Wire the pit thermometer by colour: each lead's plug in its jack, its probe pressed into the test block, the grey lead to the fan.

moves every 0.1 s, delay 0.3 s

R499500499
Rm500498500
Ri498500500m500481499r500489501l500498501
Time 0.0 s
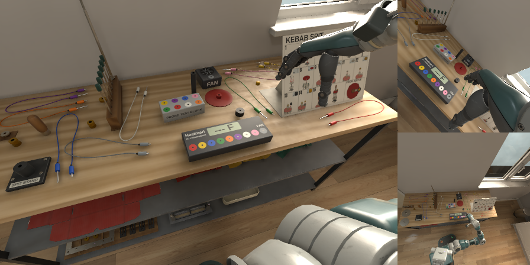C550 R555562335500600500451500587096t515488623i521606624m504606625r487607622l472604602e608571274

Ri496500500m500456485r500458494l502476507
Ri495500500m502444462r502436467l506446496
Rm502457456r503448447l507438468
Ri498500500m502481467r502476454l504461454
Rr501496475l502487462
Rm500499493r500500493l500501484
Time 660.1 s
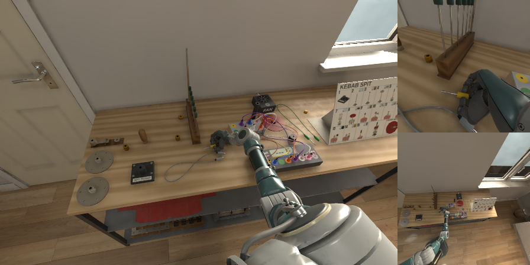C550 R514685385449586489479500598004t517533607i520558609m506545562r490544555l478542551e551629286

Ri498503500r500498504l500499504
Ri498501500m500500506r500499507l501498504
Rt501500500m500500506r500499506l500499506
Rm500500505
Rt501501500r500500502
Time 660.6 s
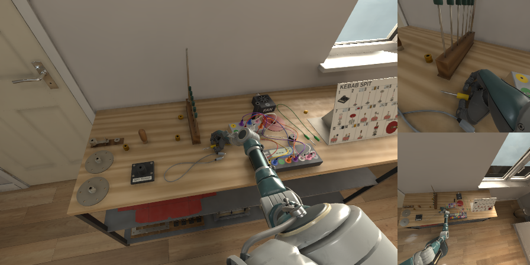C550 R513685385449585489479500598010t517528607i519563608m506544568r490541559l478540554e551629286

R499500498t500502500m500500502r500500502
R499502498t500503500
R499503498i500499499
R500503499
R500503499
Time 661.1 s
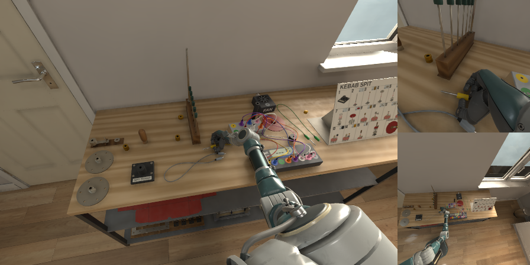C550 R513685385449585489479500598009t518529607i518564608m506544574r490540565l478539559e551629286

R500499499
Rt499500500
hold
hold
hold
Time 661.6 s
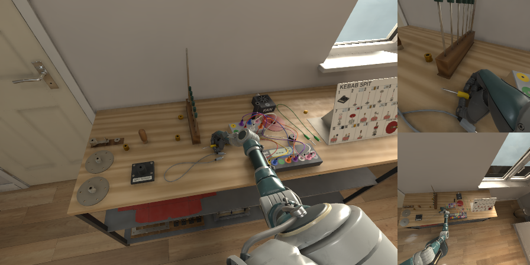C550 R513686385449586489479500598007t518531607i518563607m506544574r490540566l478539559e551629287

hold
hold
Rt500505500i500495501
hold
Ri501495500
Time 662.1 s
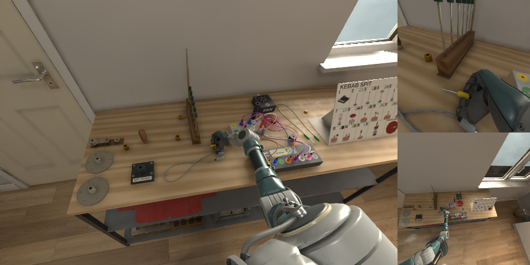C550 R513686385449586489479500598007t518531606i518563607m506544574r490540566l478539559e551629286

Rt500498499i500499499
Rt500504497i501493496m500500498r500500498l501500499
Rt501511494i502488493m500500497r500500497l501500497
R499500499t501510495i502490495m500500497
Rt501506497i501494497m500500497r500500497
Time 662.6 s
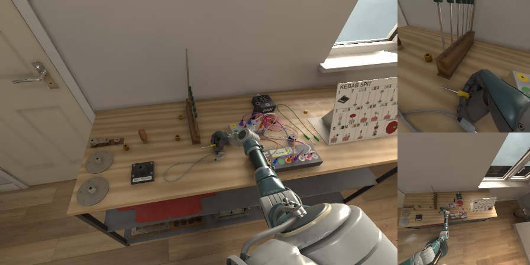C550 R513686385449586489479500598003t517533606i518559608m506544574r490540566l478539559e551629287

Rm500500497r500500497l501501497
R500500498m500500497
Rm500500497r500500497
Ri501493497m500500497r500500497l500500498
Rt501507497m500500497l500500498
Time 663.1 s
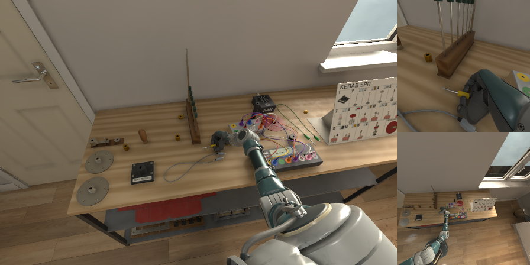C550 R513686385449586489479500598001t518535605i519557607m507544569r490540561l479539555e551629287

Rm500500497r500501497
Rt501508497i502492497m500500497l500501499
Rt501510496i502491496m500501498
Rt501511494i502489494r499501499l500501499
R499500499t501513494i501488493m500501499l500501499
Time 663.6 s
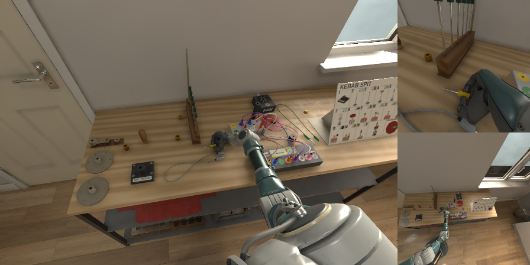C550 R513686385449586489479500598001t518535606i519557607m507544564r491541557l479540552e551629287

Rt501514493i502486492r499501499
R499499499500500499500t502515492r500502499
R500496499501499497500
R501492499501499495500
R503483499502498493500t503513493i501489493
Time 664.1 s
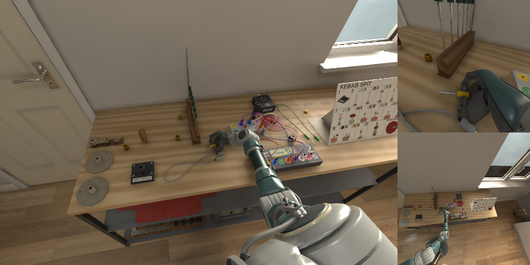C550 R513686385449586489479500598000t517535606i523556607m507545563r490542556l478542551e551629287

R506476499503498489500t502508496i500493496
R509469499505496485500t502506497i500494497
R512464500505496482500t503508496i501493496
R517458503506495479500t502510495i502491495
R520456504507495477500t502512494i502490494
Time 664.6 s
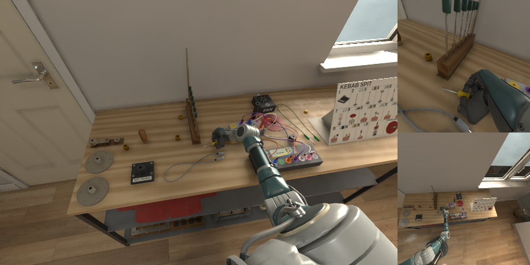C550 R516680385461592490476500597001t517535606i519557607m507545563r490543556l478542551e554628285

R519461504507495479500t502513493i502488493
R517469503506496483500t502514492i502487492
R515474503505496485500t502513493i502488493
R517473505506496485500t501508496i499492496
R521468509508495480500t501506497i499494497
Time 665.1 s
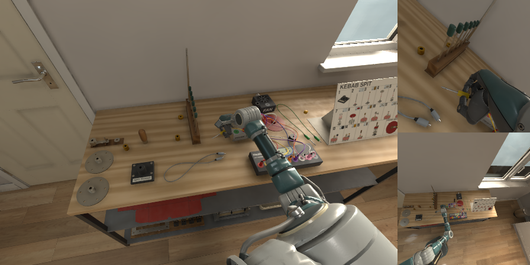C550 R526661387497600499469500595001t518535606i520557608m507545563r490543556l478542551e564623287

R525465514510494475500
R524468520512494473500t502508496i501493496
R520477524512494474500t502507497i501494497
R515487525512494476500t501507497
R511494525511495478500
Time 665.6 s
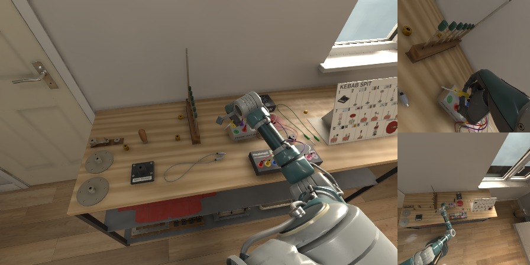C550 R538646392530594513461500592001t518534606i519557608m507545563r490543556l478542551e571616292

R506504523510496482500t501508496i501493496
R502510521508496485500t501507497i501494496
R499517517506497489500t501509496i501492495
R498520514505498492500t501510495i502491495
R498520509504499495500t501507497i501494497
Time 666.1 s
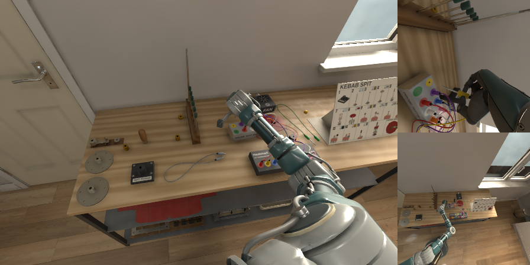C550 R545642406561573532453500588001t518534606i519557608m507545563r490543556l478542551e570611298

R499518504
R500514501501499499500
R501511499
R501508499
R501505499
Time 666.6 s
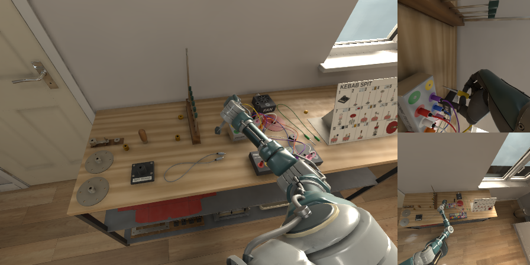C550 R545651412567564537451500587001t519535606i518557608m507545563r490543556l478542551e563615300

hold
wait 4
R499498498
hold
hold
hold
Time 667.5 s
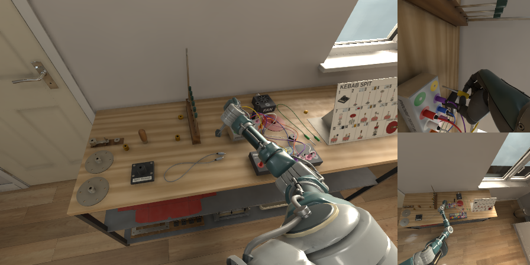C550 R546654412567564538451500587001t519535606i518557608m507545563r490543556l478542551e563615299

hold
R501500498
R501502498
R501503497
R501504497
R501505496
R502505497
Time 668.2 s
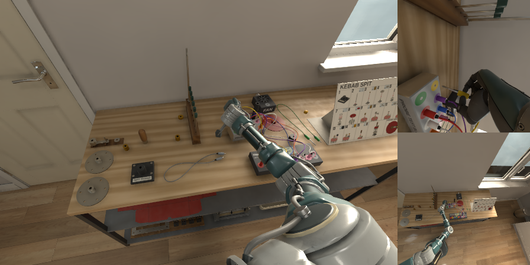C550 R546655412567564538451500587001t519535606i518557608m507545563r490543556l478542551e563615299

R501504497
R501502498t499507497
R500502497
R499502498
R499502498
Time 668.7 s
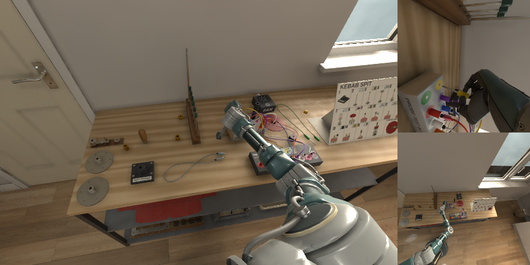C550 R547657411567564538451500587001t519535606i518557608m507545563r490543556l478542551e563616298

R499501499
R499501498
R499501498
R499501498
R499501499
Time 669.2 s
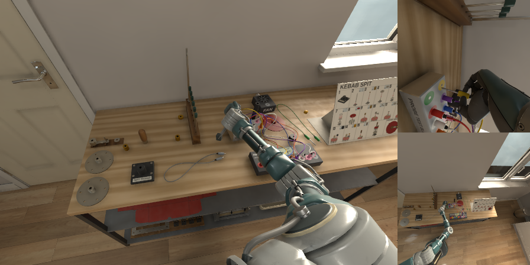C550 R547659411567564538451500587001t517535606i518557608m507545563r490543556l478542551e563616298

R499501499
R500499499
Rt503508496i502492495
hold
hold
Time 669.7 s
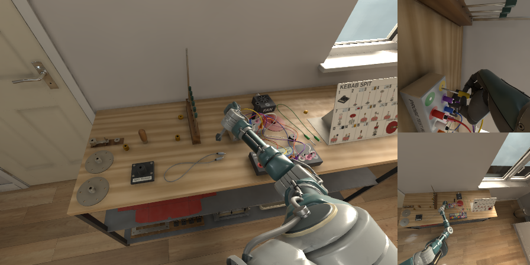C550 R546659411567564538451500587001t516535606i518557608m507545563r490543556l478542551e562617298

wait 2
Rt501507497
R499499499i500493496
R499498500501500500500t502509496i501491495
R498497502t502507497i501493496
R498496503i501494497
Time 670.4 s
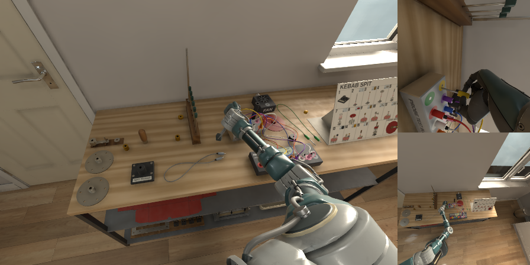C550 R546659411567564538451500587001t518535606i519557607m507545563r490543556l478542551e563616298

hold
R499499499
R499501498t500507497
R499502498
hold
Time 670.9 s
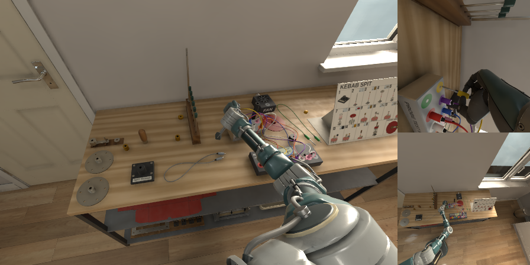C550 R546658412567564538451500587001t518534606i519557607m507545563r490543556l478542551e562616299

R500501498
hold
R499502498
R500499499t502509496i502491495
hold
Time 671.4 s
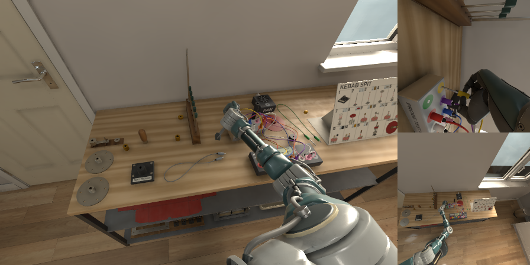C550 R546659412567564538451500587001t517535606i519557607m507545563r490543556l478542551e561617298

hold
hold
hold
hold
Rt502511495i502489494
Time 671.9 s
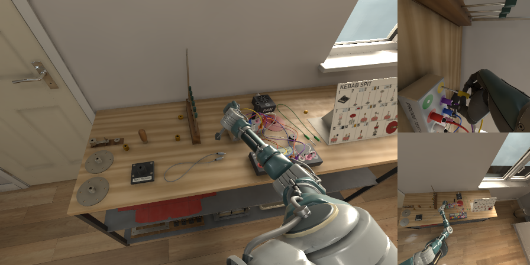C550 R546659412567564538451500587001t518535606i519557607m507545563r490543556l478542551e561617299

R500498499t502513494i502488493
R500497498t502514493i501486492
R501496498500500501500t502510495i499490494
R501498497t501506497i500494497
Rt501506497
R500500498
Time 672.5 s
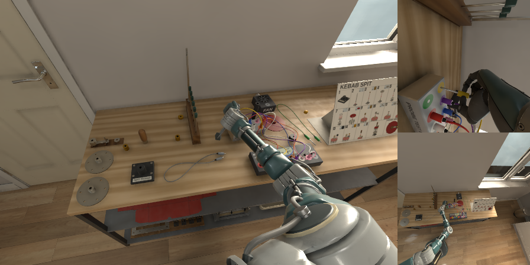C550 R546659412567564538451500587001t518535606i519557607m507545563r490543556l478542551e562616298

R499501498
hold
R499501498
hold
R499501498
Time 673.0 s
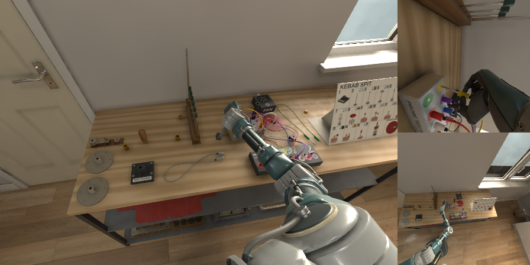C550 R546659411566564538451500587001t518534606i518557608m507545563r490543556l478542551e562616298

R499501499
R499501498
R499501498
R499502498
R499503498
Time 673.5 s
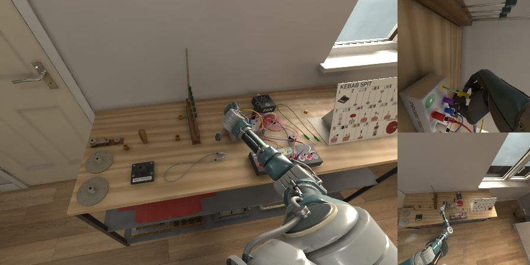C550 R546660411566564538451500587001t518534606i518557608m507545563r490543556l478542551e562617298

R499503498
R500499499t502508497i502493496
Rt502509496i502491495
hold
hold
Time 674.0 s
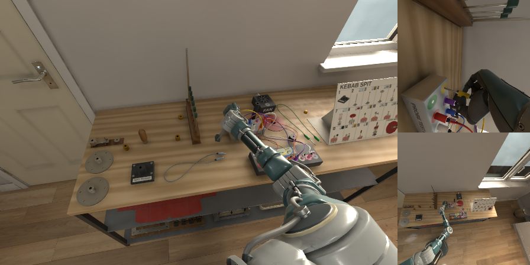C550 R546661411566564538451499587001t517535606i518557608m507545563r490543556l478542551e561617298

hold
hold
R500499498t501508497i501492496
R499499497t502511495i502490494
R498499496500500499500t502512494i502489493
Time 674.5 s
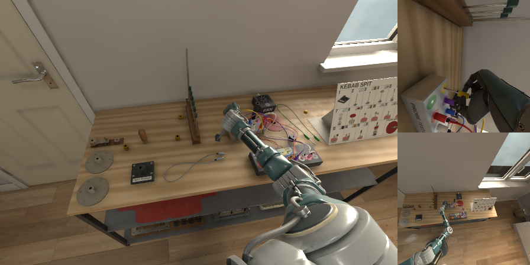C550 R546661411566564538451500587001t518535606i519557608m507545563r490543556l478542551e561617298

R496499496t502513494i502488493
R495500495t501515492i499484489
R495499495t502517491i501481487
R496498496t502513493i503486491
R496500496t502512494i502487492
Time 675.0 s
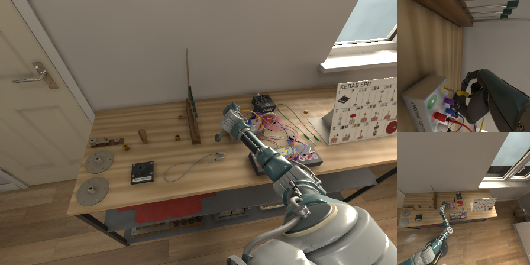C550 R545660410567564538451500587001t519536606i522558609m507545563r490543556l478542551e561617297

R496502496i503487492
R497505497t502513493i502485490
R499508497t502516491i501482487
R500509498t502516491i504483489
R500510499t501512494i503487492
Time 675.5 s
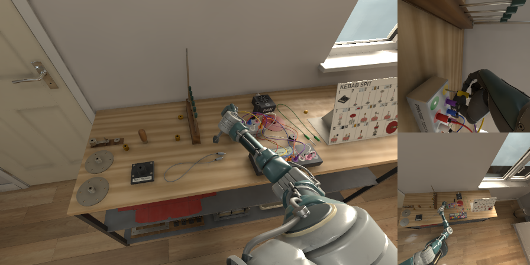C550 R543661409567564538451500587001t519536606i521558609m507545563r490543556l478542551e561618297

R499511499t501514493i503485491
R499511499t502516491i504483489
R500511498t503519489i504481487
R500511498t504521487i505479485
R501509498t505523485i506477483
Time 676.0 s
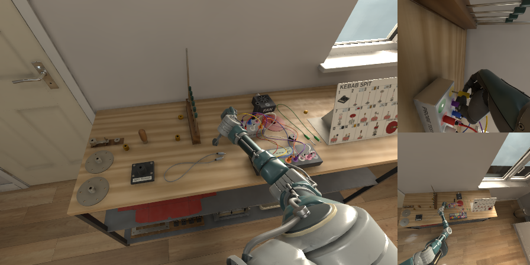C550 R543665409567564538451500587000t517536606i518557609m507545563r490543556l478542551e559619297

R500506498t505525482i506475480
R501506498
R500506498
R500507498
R500507498
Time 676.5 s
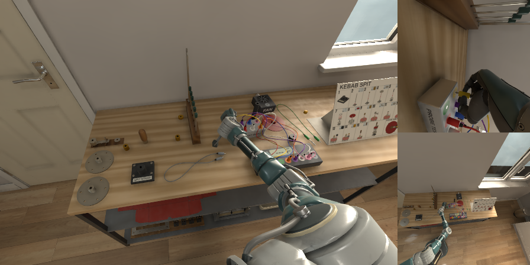C549 R543668410567564538451499587000t516536606i518558608m507545563r490543556l478542551e558620297

R501507498
R501507498499500499500
R501508498
R500507498
R500507498
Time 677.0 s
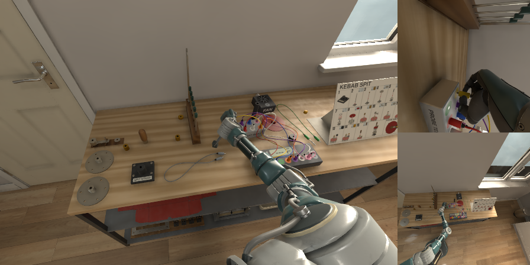C549 R543669410567564538451499587000t516536606i518558609m507545563r490543556l478542551e558620297

R501507498
R501508498
R501509498
R501509498
R501510497
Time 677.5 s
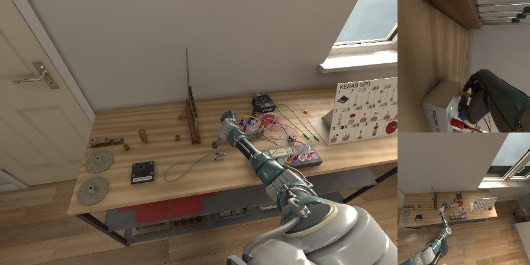C549 R543670410567564538451500587000t516536606i518558609m507545563r490543556l478542551e557620297

R501511497
R501512498
hold
hold
R500506498t505525483
R500500498t504518490i504482487m500499503r500499502l500499501
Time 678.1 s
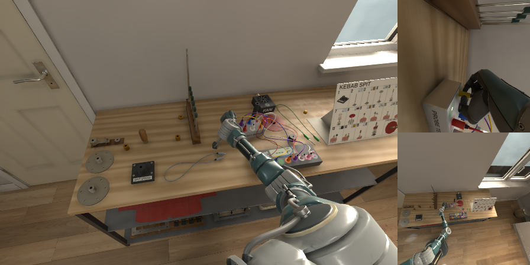C549 R543671410567563539450499587000t516536605i518558608m507545563r490543556l478542551e557621298

R500499498t502503498i501497495m500499506r500499503l501498506
Rt501492502i499509499m500497509r500498508l501498505
Rt501490502i499511499m500499508r500498506l500499504
Rt501488503i499511501m500499505
R500494499t500494500i499505500m499500503r500500504l500500502
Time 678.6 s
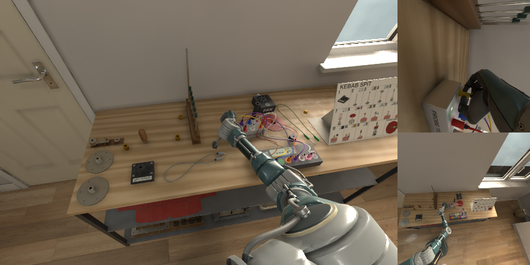C550 R543670409567564538451500587000t516536605i518558608m507544565r490542557l478540552e557620296

R499488498t500498499i500501500m499501503r500500505
R497478496500502501500t500501499i500499500m499502503r500500505
R495470492499504502500l500500502
R493461487498507504500m500501500r500500499
R492457482497510505500i500499500
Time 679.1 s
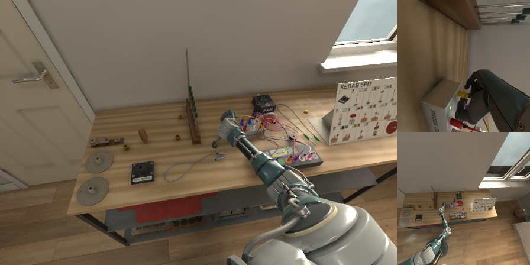C550 R543668408567564538451501587016t517525607i517569607m506543574r490540566l478539558e559620296

R493461481497511506500
R495467483497511506500l501500500
R496472484498511506500
R496471483498512507500
R495467477497516509500
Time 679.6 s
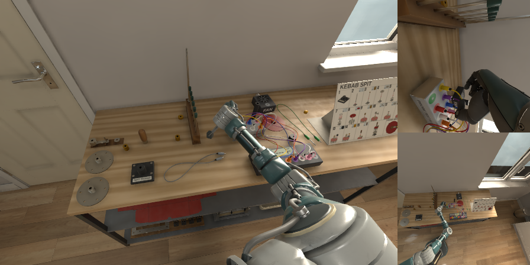C550 R540651402567569527462500592015t517526607i517568608m506544574r490540566l478539559e560619296

R495463472497519511500
R495465473498519511500e489500506
R496472477499516510500
R498480484499512507500
R499487489499508504500
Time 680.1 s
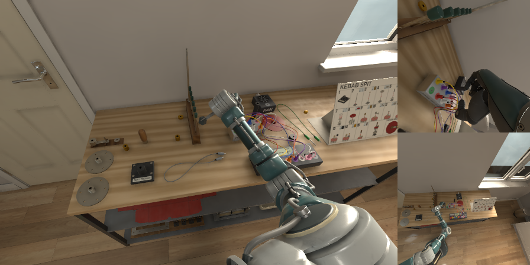C550 R538636392560580509485500599015t517526607i517568608m506544574r490540566l479539559e556620297

R499493494
hold
hold
hold
hold
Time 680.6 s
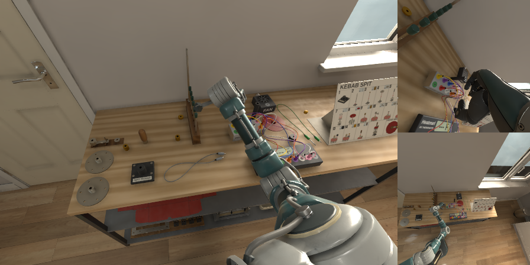C550 R536627384551586497503501600015t517526607i517568608m506544574r490540566l479539559e553620299

B501499499
B506496491
B517488475
B529479456
B540470440
R501502502 B545465431
B547463428
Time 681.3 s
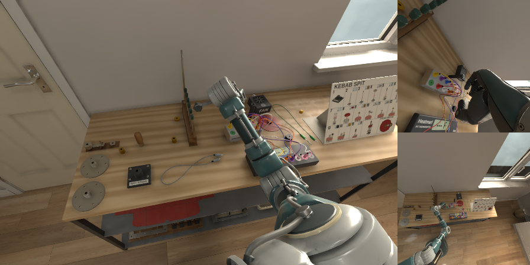C549 R536626385551586498503501600015t517526607i517568608m506544574r490540566l479539559e552620300

B545465431
B539470439
R499497496501500500500 B530477453
B519486471
B507494489
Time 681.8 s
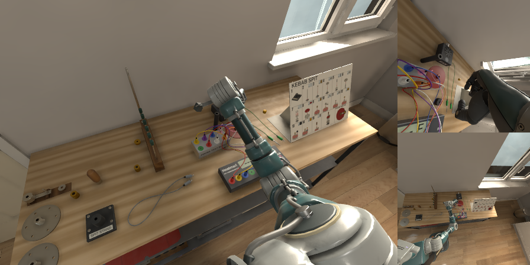C550 R536627383551586497503501600015t517526607i517568608m506544574r490540566l479539559e553620298

hold
hold
hold
hold
hold
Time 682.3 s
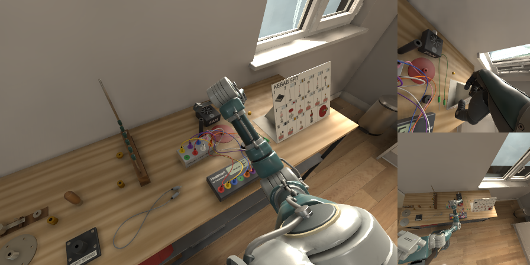C550 R536627383551586498503501600015t517526607i517568608m506544574r490540566l479539559e553620299

hold
hold
hold
hold
R503500498501502502500
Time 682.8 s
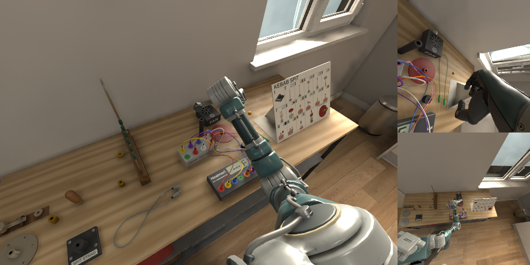C550 R536627384551586498503501600015t517526607i517568608m506544574r490540566l479539559e553620299

R507501498502504504500
R515503498502507506500
R522504498501511507500
R532506498501516510500
R538508498503519512500
R543514499504522514500
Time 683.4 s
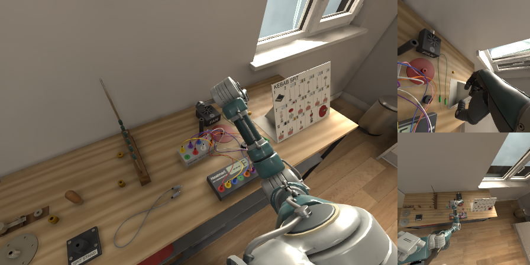C550 R539628384547588497508499600015t517526607i517568608m506544574r490540566l479539559e553621298

R544521499505523514500
R540529501506523513500
R534537503507522512500
R527544505507520510500
R520549505507518509500
